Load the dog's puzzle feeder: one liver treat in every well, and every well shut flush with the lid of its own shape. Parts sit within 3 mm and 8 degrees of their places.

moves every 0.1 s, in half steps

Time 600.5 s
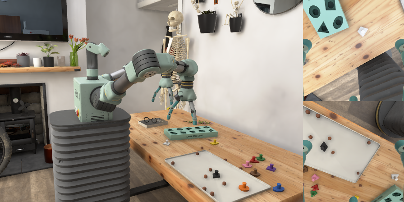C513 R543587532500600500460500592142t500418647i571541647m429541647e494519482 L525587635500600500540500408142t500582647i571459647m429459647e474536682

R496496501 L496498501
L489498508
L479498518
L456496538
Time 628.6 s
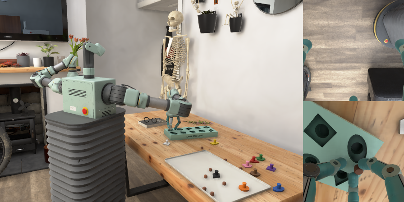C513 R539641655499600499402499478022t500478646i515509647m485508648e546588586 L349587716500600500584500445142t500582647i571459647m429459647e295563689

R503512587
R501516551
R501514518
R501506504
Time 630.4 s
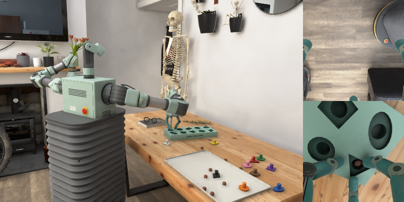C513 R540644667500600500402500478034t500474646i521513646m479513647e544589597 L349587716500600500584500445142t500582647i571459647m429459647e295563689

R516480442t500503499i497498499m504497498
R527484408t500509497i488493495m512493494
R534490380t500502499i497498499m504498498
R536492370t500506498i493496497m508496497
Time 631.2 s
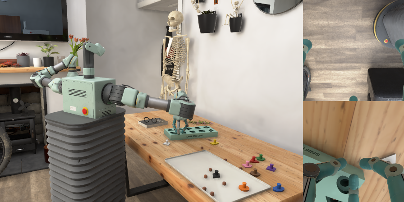C513 R550641631500600500402500478027t500478646i518511646m482511646e547583560 L349587716500600500584500445142t500582647i571459647m429459647e295563689

R538498368
R538498366
R538498366
R538498366
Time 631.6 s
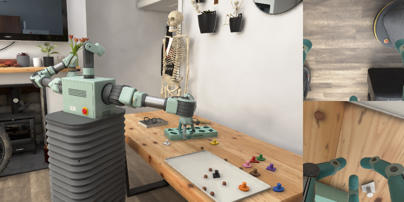C513 R556641610500600500402500478028t500478647i519511647m481511646e542575538 L350587716500600500584500445142t500582647i571459647m429459647e295563689

R538496368
R538498368
R538498368
R536498366
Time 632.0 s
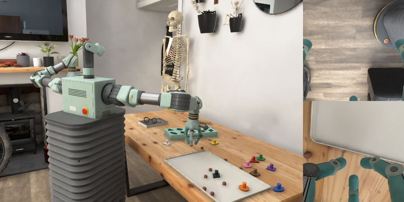C513 R564641584500600500402500478028t500478647i519511647m481511646e534564522 L349587716500600500584500445142t500582647i571459647m429459647e295563689

R536496368
R536496368
R538496368
R538498366
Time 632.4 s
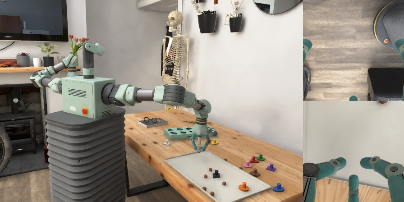C513 R570641560500600500402500478028t500478647i519511647m481511646e525555513 L349587716500600500584500445142t500582647i571459647m429459647e295563689

R538498368e469478471
R536498368e473490474
R536496368
R536498366
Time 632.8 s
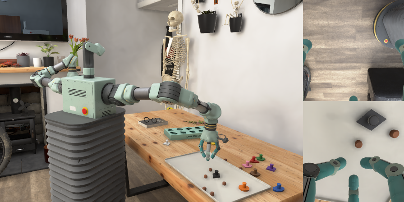C513 R576641540499600500402500478028t500477647i519511647m481511646e520552508 L349587716500600500584500445142t500582647i571459647m429459647e295563689

R538498368
R538502370
R535506374
R532512383
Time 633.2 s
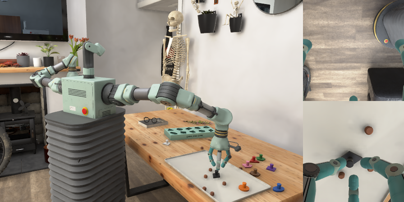C513 R584642513499600501402499478028t500478647i519511647m481511646e520554508 L349587716500600500584500445142t500582647i571459647m429459647e295563689

R525516408
R516518440
R507512470
hold
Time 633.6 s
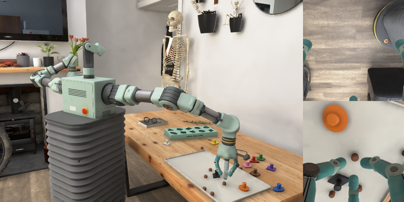C513 R587645501499600501402499478028t500477647i519511647m481511646e523559510 L350587715500600500584500445142t500582647i571459647m429459647e295563689

hold
hold
hold
hold
R502504502
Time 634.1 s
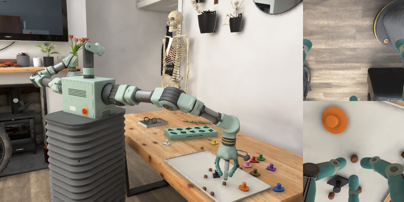C513 R587645501500600500402500478028t500477647i519511647m481511646e523559510 L350587716500600500584500445142t500582647i571459647m429459647e295563689

R509512503
R511530502
R508542501
R504540499
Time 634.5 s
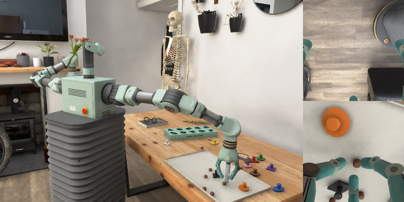C513 R589650501499600500402499478028t500478647i519511647m481511646e526562513 L350587716500600500584500445142t500582647i571459647m429459647e295563689

R500528500
R498514500
hold
hold
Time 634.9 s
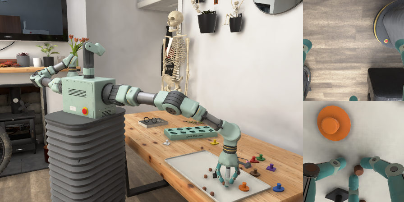C513 R589654501500600500402500478028t500478647i519511647m481511646e527565514 L350587716500600500584500445142t500582647i571459647m429459647e295563689

hold
Ri498499500m502499500
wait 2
Ri498499500m502499500
Rm502499500
Ri498499500
Rm502499500
Ri498499500m502499500
hold
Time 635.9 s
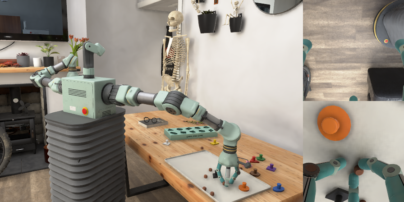C513 R589654501500600500402500478023t500477647i516509647m484509647e527565514 L350587716500600500584500445142t500582647i571459647m429459647e295563689

Rm501498500
Ri498499500
hold
Rm502500500
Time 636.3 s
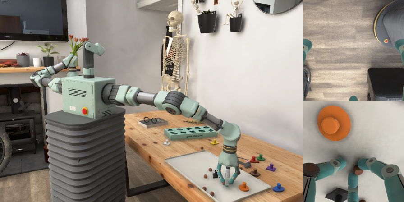C513 R589654501500600500402500478022t500477647i515508647m484508647e527565514 L350587716500600500584500445142t500582647i571459647m429459647e295563689

R498494498
R498484498
R496468503
R496446525e478474479
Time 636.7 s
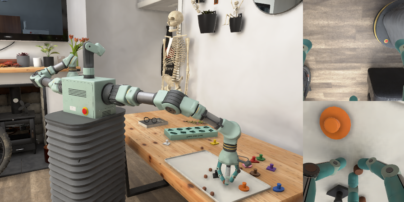C513 R589652501500600500402500478022t500477647i515508647m484508647e527563513 L350587716500600500584500445142t500582647i571459647m429459647e295563689

R495430552
R492432585
R490446607
R489466626
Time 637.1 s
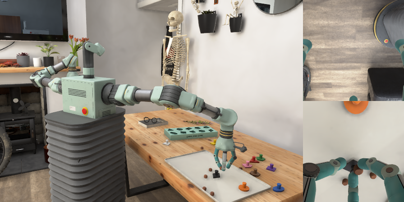C513 R588640516500600500402500478022t500477647i515508647m485508647e523557510 L349587715500600500584500445142t500582647i571459647m429459647e295563689

R490480630
R488490632
R488494632
R488496630
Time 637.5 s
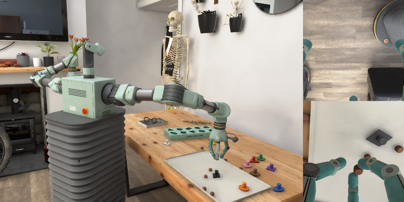C513 R587639540500600500402500478022t500477647i515508647m485508647e525556513 L350587716500600500584500445142t500582647i571459647m429459647e295563689

R488498632e532532533
R488498630
R490498632
R490496630
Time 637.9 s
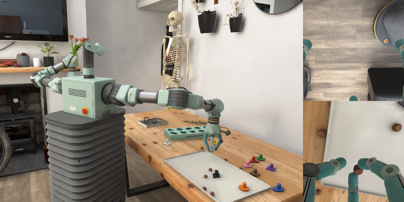C513 R585639563500600500402500478022t500477647i515508647m485508647e531561520 L350587716500600500584500445142t500582647i571459647m429459647e295563689

R488498630
R488498632
R488498632
R490496632
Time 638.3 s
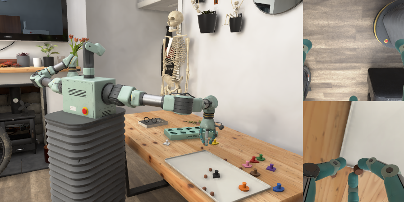C513 R584639587500600500402500478022t500477647i515508647m485508647e539570531 L350587716500600500584500445142t500582647i571459647m429459647e295563689

R490496630
R488498630
R488498630
R488498630
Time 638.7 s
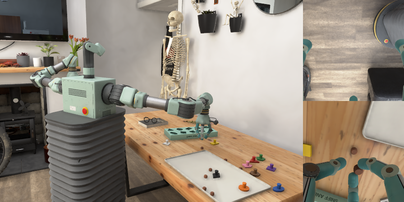C513 R583639610499600500402499478022t500477647i515508647m485508647e545579548 L350587716500600500584500445142t500582647i571459647m429459647e295563689

R490496630
R488496632
R488498632
R488500630
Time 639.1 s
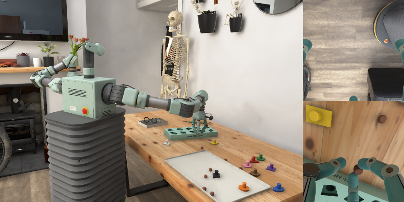C513 R581639634499600500402499478022t500477647i515508647m485508647e548584569 L350587716500600500584500445142t500582647i571459647m429459647e295563689

R490502628
R491508623
R491514613
R491522579
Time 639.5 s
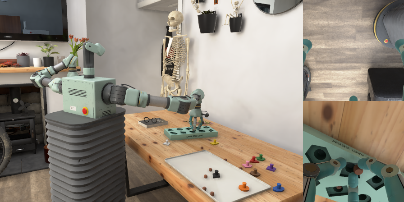C513 R580641655499600500402499478022t500477647i515508647m485508647e546584592 L350587716500600500584500445142t500582647i571459647m429459647e295563689

R493524544
R498518514
hold
hold
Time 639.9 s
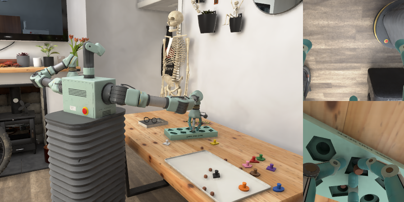C513 R579644659500600500402500478022t500477647i515508647m485508647e544586598 L350587716500600500584500445142t500582647i571459647m429459647e295563689

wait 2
Ri499500500m501500500
Ri499500500m501500500
Rt500498500i501501500m499501500
Rt500497500i503502500m497502500
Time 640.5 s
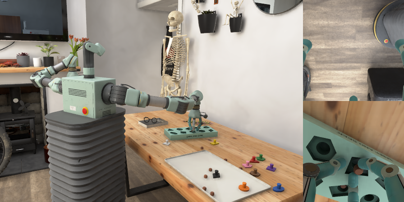C513 R579644659500600500402500478023t500477647i515508648m484508648e544586598 L349587716500600500584500445142t500582647i571459647m429459647e295563689

Rt500495500i504502500m496502500
Rt500493500i509505499m491505499
Rt500496500m493504499
Rt500499500i505503499
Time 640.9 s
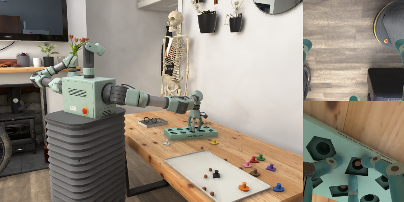C513 R579644659500600500402500478038t500470647i522513647m477512647e544586598 L350587716500600500584500445142t500582647i571459647m429459647e295563689

R499496496t500505500i497499500m503499500
R498488490
R498480478500498500500t500505500
R496480444500496500500t500504499i496497498m504498498
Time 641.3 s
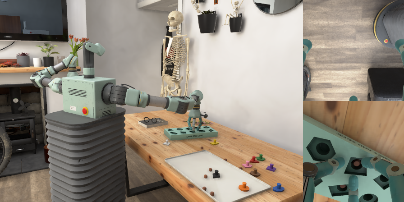C513 R579643658500600500402500478033t500475647i521512647m479512647e545586596 L350587716500600500584500445142t500582647i571459647m429459647e295563689

R493484410500494500500t500510497i488493495m512493495
R492490382500492500500t500501500i500500501m501500500
R490492370500488500500i503502502m497502502
R491494366500488500500
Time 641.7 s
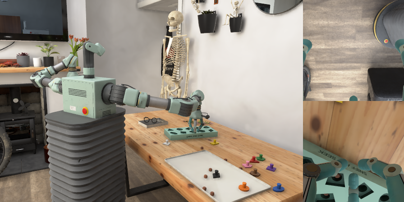C513 R578641640501600500404501473023t500479646i517510646m484510646e548585576 L350587716500600500584500445142t500582647i571459647m429459647e295563689

R491496366500488502500
R491498368500488502500m499500500
R491498368500488502500
R489498368500488500500
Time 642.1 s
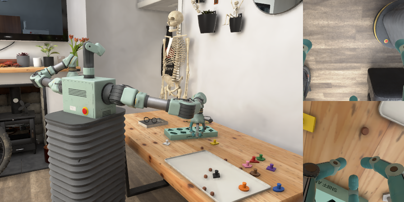C513 R577641620500600500406500467029t500478646i519511647m480511647e546581553 L350587716500600500584500445142t500582647i571459647m429459647e295563689

R489496366500488500500
R489496366500488500500
R491496366500488502500
R491498366498488502500
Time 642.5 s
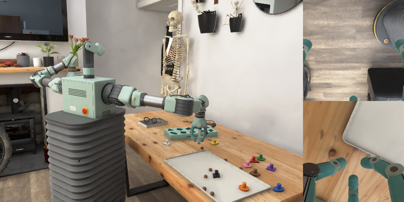C513 R575641593501600500409501459029t500478646i519511647m481511647e539572532 L350587716500600500584500445142t500582647i571459647m429459647e295563689

R491498368500488500500
R489498368500488500500
R489496366500488500500e445436430
R489496366500488500500
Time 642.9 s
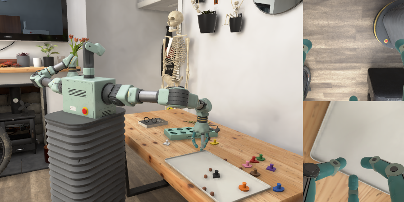C513 R573641573500600500412500453029t500478646i519511647m481511647e530559518 L350587716500600500584500445142t500582647i571459647m429459647e295563689

R491496368500490500500
R491498368500490500500
R491498366500488500500
R489500366500488500500
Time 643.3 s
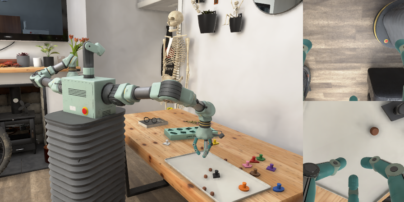C513 R571641546500600500415500447029t500478646i519511647m481511647e520550509 L349587716500600500584500445142t500582647i571459647m429459647e295563689

R489502368500488500500e453480463
R490506372500490500500e458492467
R492510382500492500500e465500472
R493516410e479506481
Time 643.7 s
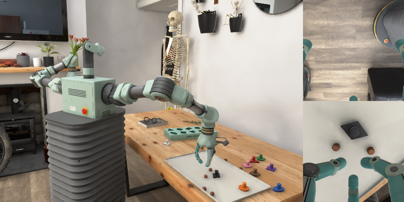C513 R570642523500600501419500441029t500478646i519511647m481511647e512548503 L349587716500600500583500445142t500582647i571459647m429459647e295563689

R494518444
R498514474498498500500
hold
hold
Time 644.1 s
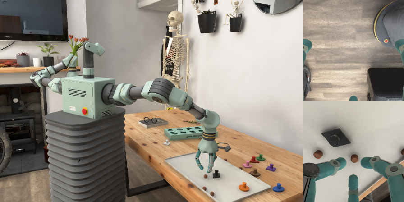C513 R569645516500600500420500440029t500478646i519511647m481511647e511549502 L349587716500600500584500445142t500582647i571459647m429459647e295563689

hold
R498496498
R498498498
R502504502
R507514505
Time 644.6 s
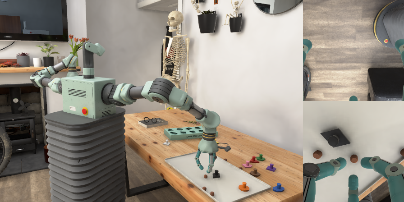C513 R569645516500600500420500440029t500478646i519511647m481511647e511549502 L349587716500600500583500445142t500582647i571459647m429459647e295563689

R507530507
R505542505
R502540502
R500530500
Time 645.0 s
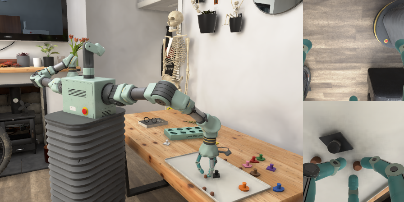C513 R571652517500600500420500440029t500478646i519511647m481511647e515552504 L350587716500600500584500445142t500582647i571459647m429459647e295563689

hold
R498504498
hold
hold
Ri498499500m502499500
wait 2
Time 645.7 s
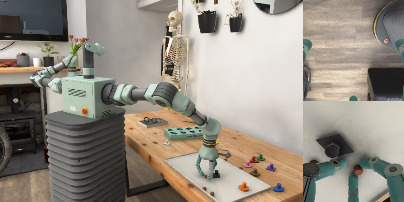C513 R571654517500600500420500440026t500478646i518510647m482510647e515553504 L349587716500600500584500445142t500582647i571459647m429459647e295563689

Ri498499500m502499500
hold
Ri498499500m502499500
hold
Ri498499500m502499500
hold
Ri498499500m502499500
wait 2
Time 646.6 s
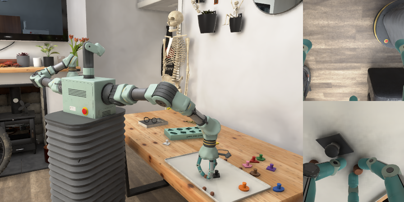C513 R571654517500600500420500440022t500478646i516509647m485509647e515553504 L349587716500600500584500445142t500582647i571459647m429459647e295563689

R498482500m502500500
R499466506
R495446531
R491436565
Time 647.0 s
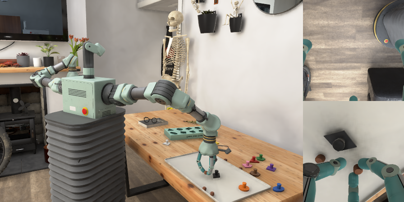C513 R570648520500600500420500440022t500478646i516509648m485509647e514551504 L350587715500600500584500445142t500582647i571459647m429459647e295563689

R489444599e503480508
R486458620
R486476632
R485486637
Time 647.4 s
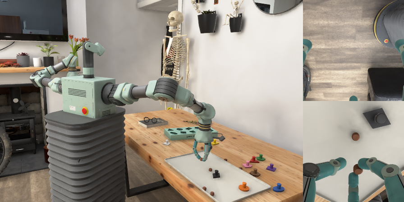C513 R569641541500600499420500440022t500478646i516509648m485509647e517548506 L349587716500600500584500445142t500582647i571459647m429459647e295563689

R485494637
R485496637
R485498635
R485498637502500500500
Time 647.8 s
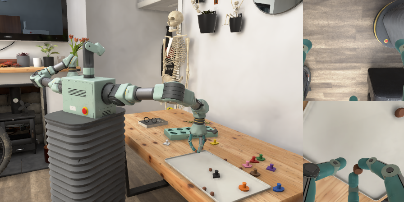C513 R566641566500600499420500440022t500478646i516509648m485509647e525553514 L349587716500600500584500445142t500582647i571459647m429459647e295563689

R485498637
R485498637
R485498635
R485498635
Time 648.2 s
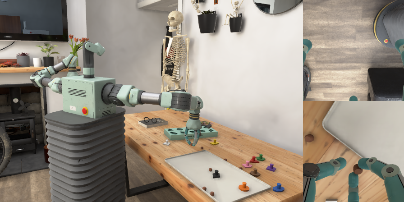C513 R564641587500600500420500440022t500478646i516509648m485509647e535565525 L350587716500600500584500445142t500582647i571459647m429459647e295563689

R487496636
R487498636
R485496637e539566621
R485498637
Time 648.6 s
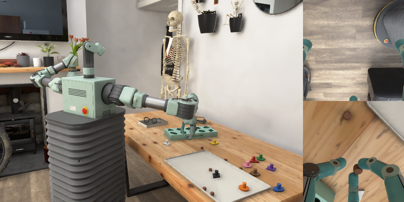C513 R562641615500600500420500440022t500478646i516509648m485509647e544580544 L350587716500600500583500445142t500582647i571459647m429459647e295563689

R485496637
R485496635
R485498635
R485498635
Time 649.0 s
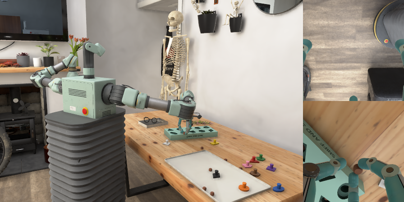C513 R560641639500600500420500440022t500478646i516509648m485509647e547586567 L350587716500600500584500445142t500582647i571459647m429459647e295563689

R485498635
R487498634
R486502630
R486506620
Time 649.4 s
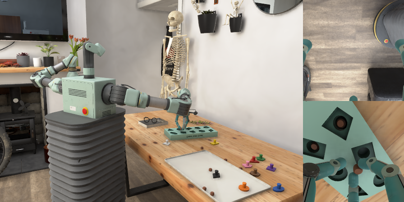C513 R558641663500600500420499440022t500478646i516509648m485509647e546587591 L350587716500600500584500445142t500582647i571459647m429459647e295563689

R489514587e474498594
R495516552e482498558
R499514520
hold
